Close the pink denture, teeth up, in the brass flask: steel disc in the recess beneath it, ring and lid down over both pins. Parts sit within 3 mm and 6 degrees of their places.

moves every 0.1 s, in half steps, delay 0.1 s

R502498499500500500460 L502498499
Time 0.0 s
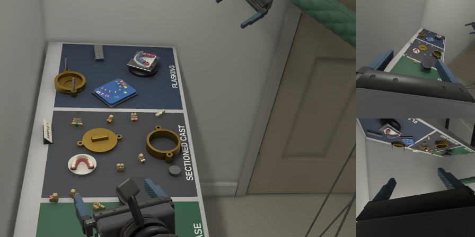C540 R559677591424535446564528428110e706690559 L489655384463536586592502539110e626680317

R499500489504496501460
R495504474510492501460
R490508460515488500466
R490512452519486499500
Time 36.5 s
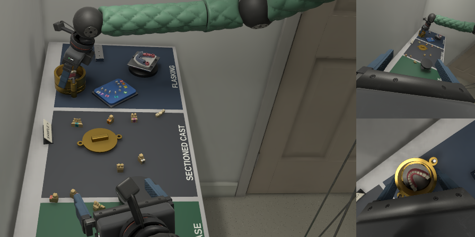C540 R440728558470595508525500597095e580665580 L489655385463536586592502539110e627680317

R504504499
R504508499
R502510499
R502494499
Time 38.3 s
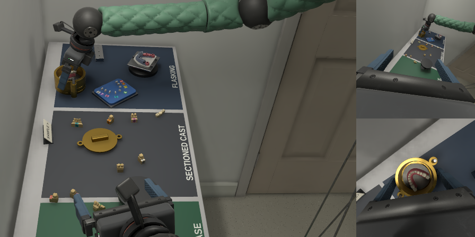C540 R440725558470595508525500597107e581664581 L489655384463536586592502539110e627680317

R512420480500494500500
R527438447499486502500
R541468416499476502460
R550488400500472500460
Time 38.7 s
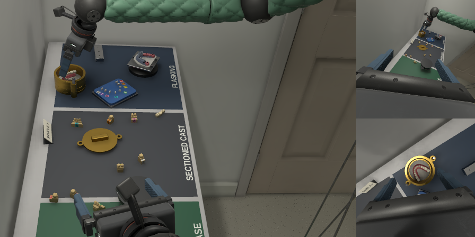C540 R444712549469595505517500599107e583664585 L489655385463536586592502539110e627680317

R550496398500472500460
R552498394500470500460e504514486
R550498400500470500465e500512485
R550498398500470500500e499514481
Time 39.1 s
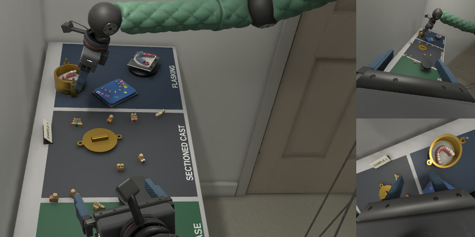C540 R455712527468595499495500600045e587667584 L489655384463536586592502539110e627680317

R553498396498472499500
R550502400498472499500
R548512407500472500500
R539530426500478500500
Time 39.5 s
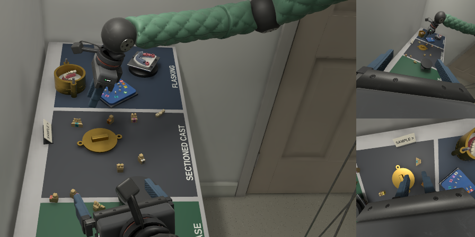C540 R466713505469595491473500596032e588670580 L489655384463536586592502539110e627680317

R526544451500486500500
R513540475
R506528491498498501500
R502514501
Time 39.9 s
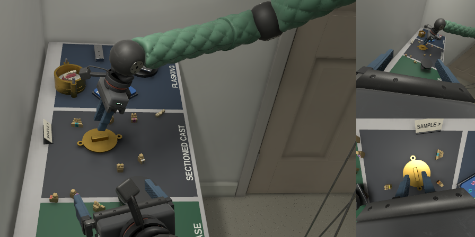C540 R470721496470595489464500593032e590674577 L489655384463536586592502539110e627680317

R501502502500500500500
hold
hold
R502498501
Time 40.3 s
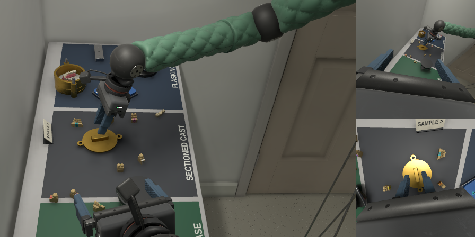C540 R470723496470595488464500593032e590674577 L489655384463536586592502539110e627680317

hold
R501498502
R501500502
hold
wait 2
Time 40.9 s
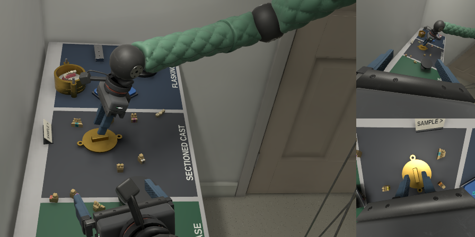C540 R470723496470595488464500593032e590674577 L489655384463536586592502539110e627680317

R504508501
R504522501
R502530501
R502532501
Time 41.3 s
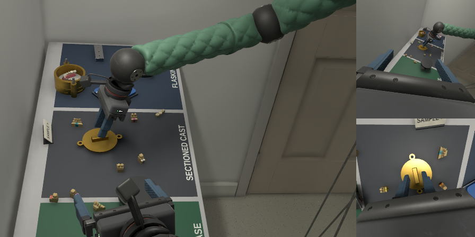C540 R470728496470595488464500593032e590675576 L489655384463536586592502539110e627680317

R502526501
R502514499
R502506499
R502500501
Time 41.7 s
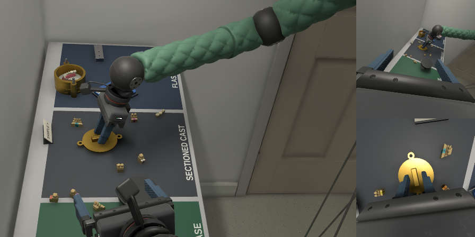C540 R471732496470595488464500593032e591676575 L489655384463536586592502539110e627680317

hold
R502496501499500502476
hold
R502498501500500500500
hold
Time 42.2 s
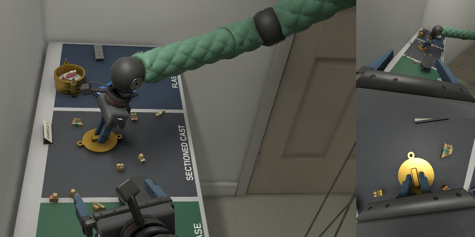C540 R471732496469594488464500593013e592676575 L489655384463536586592502539110e627680317

R502496501
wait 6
R502494501
hold
hold
R502476501
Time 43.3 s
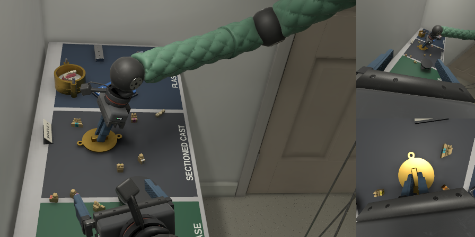C540 R470732496470595488464500593013e591676575 L489655384463536586592502539110e627680317

R502454501
R502432501
R500416506500504500500
R492414521500514500500
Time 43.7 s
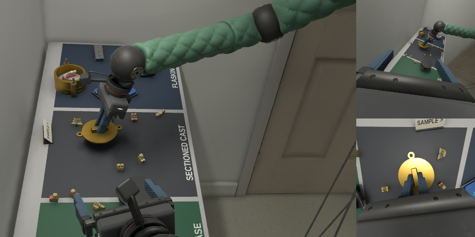C540 R470719497470595489465500594013e590673578 L489655384463536586592502539110e627680317

R484420535500526500500
R478442544500534500500
R476466550500536500500
R478484550500536500500e486496490
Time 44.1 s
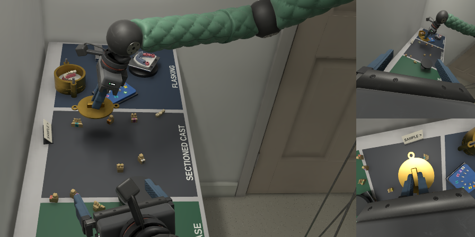C540 R465707506468595496488500599013e587671579 L489655384463536586592502539110e627680317

R478492550499536502500
R478494550499536502500
R481494549502536501500
R478494550502536501500
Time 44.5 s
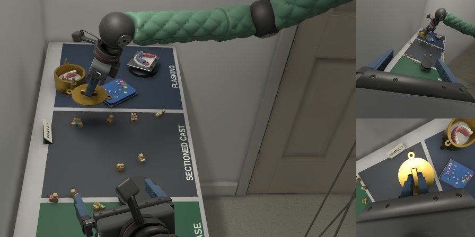C540 R460707517468595505516500599013e586671578 L489655384463536586592502539110e627680317

R478494550500536500500
R480496551500536500500
R479494548500536500500
R479494548502536501500
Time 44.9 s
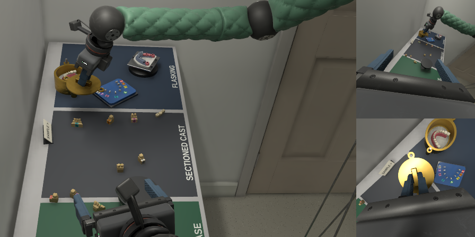C540 R454707528471595514542500591013e584672575 L489655384463536586592502539110e627680317

R479492548501536502500
R481494549499536502500
R483494549500538500500
R481494547500536500500e466488478
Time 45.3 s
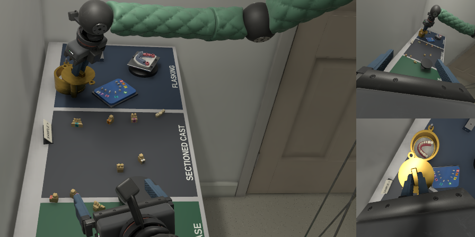C540 R449707539476595521566500575013e581671571 L489655384463536586592502539110e627680317

R479494548502536501500
R481494549502536501500
R481494547500536500500
R482496543500534500500
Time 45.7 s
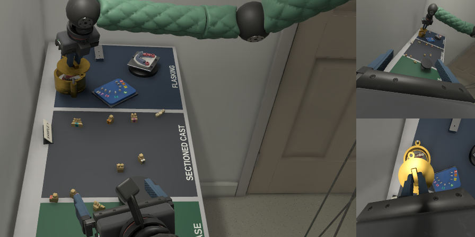C540 R444707550483595527584500554013e576669568 L489655384463536586592502539110e627680317

R485504541501532502500
R489518532501526502500
R492526523500516500500
R497524512500508500500
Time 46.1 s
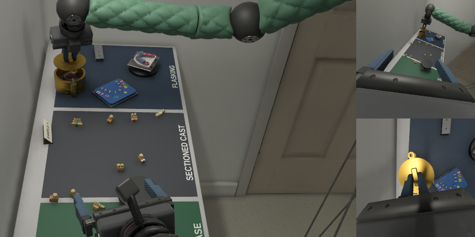C540 R441712557488595530593500537013e572668564 L489655384463536586592502539110e627680317

R501514502
R504504499
R502500499
hold
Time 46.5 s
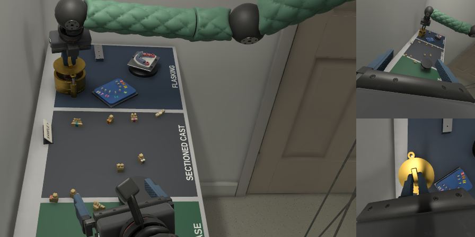C540 R440715558489595531593500536013e572669564 L489655384463536586592502539110e627680317

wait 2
R504496499
R505496497
R503498497
R502502499
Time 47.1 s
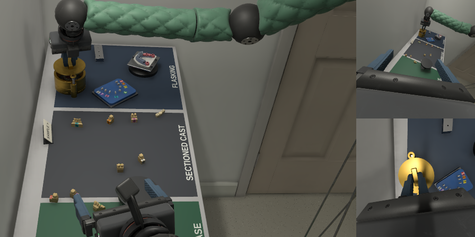C540 R440715558489595530593500536013e572669563 L489655384463536586592502539110e627680317

R502506501
R504506499
R504504499
R502506499
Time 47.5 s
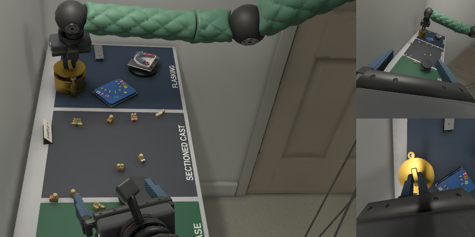C540 R441718558489594531593500536013e573670563 L489655384463536586592502539110e627680317

R502506499
R502504499
R502504499
R502506499
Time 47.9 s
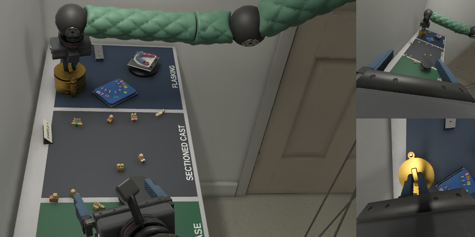C540 R440720558489595531593500536013e573670562 L489655384463536586592502539110e627680317

R502506499
R502504499
R502508499
R502512499
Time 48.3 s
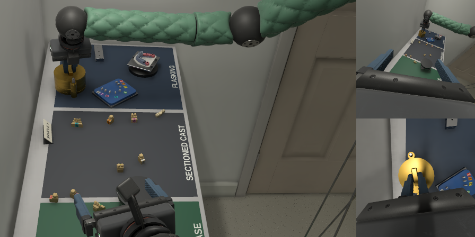C540 R440721558488594531593500536013e572670562 L490655384463536586592502539110e627680317

R502496499
hold
hold
hold
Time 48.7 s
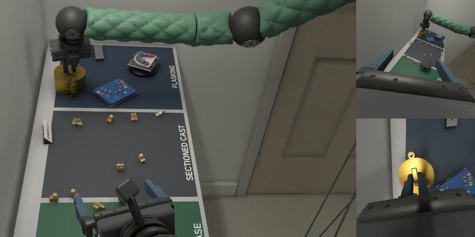C540 R440721558489594531594500535013e572670562 L489655384463536586592502539110e627680317

hold
hold
R502498499500500500510
R502498499500500500508
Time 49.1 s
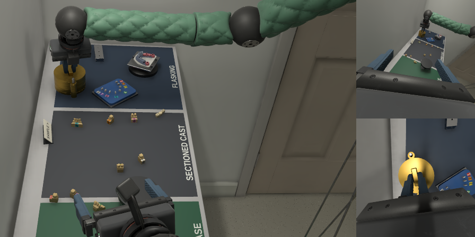C540 R440721558489594531593500535013e572670562 L489655384463536586592502539110e627680317

hold
hold
hold
R504494501
hold
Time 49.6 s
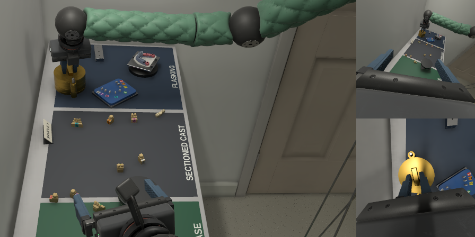C540 R440721557489594531593500536021e573670562 L489655384463536586592502539110e627680317

hold
hold
R502482501
R502466499
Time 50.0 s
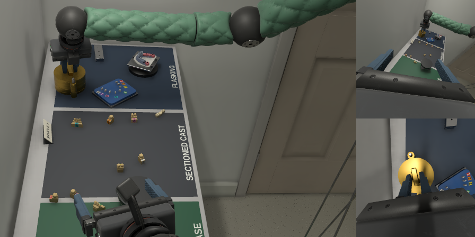C540 R441720557489594531593500536021e573670562 L489655384463536586592502539110e627680317

R502448499
R503436495500500500540
R506426487499500502540
R510428480500500500540
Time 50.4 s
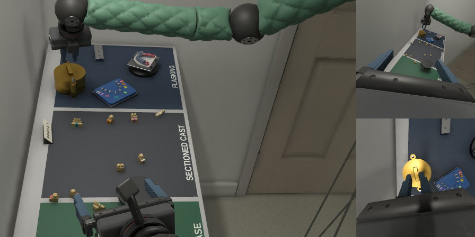C540 R441707556488594531593500536032e572669564 L489655384463536586592502539110e627680317

R512436480500500500540
R509448484500500500540e481484495
R505464489500500500539
R504474493
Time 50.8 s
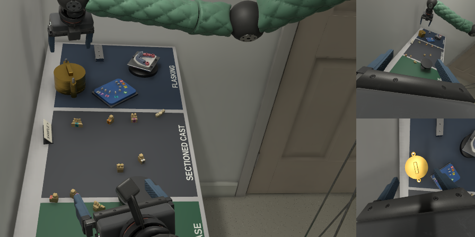C540 R442696553488594531593501536110e571667565 L489655384463536586592502539110e627680317

hold
R502492499
hold
hold
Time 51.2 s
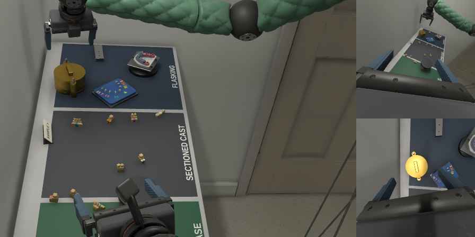C540 R442695552488594531593500536110e571667565 L489655384463536586592502539110e627680317

hold
hold
hold
hold
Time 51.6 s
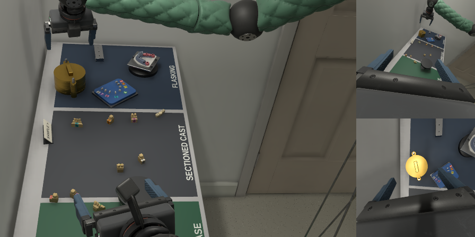C540 R443695552488594531593500536110e571667565 L489655384463536586592502539110e627680317

hold
hold
hold
hold
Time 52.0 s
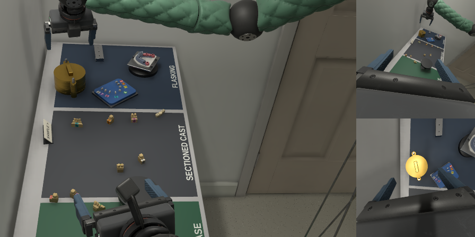C540 R442695552488594531593500536110e571667565 L489655384463536586592502539110e627680317

done
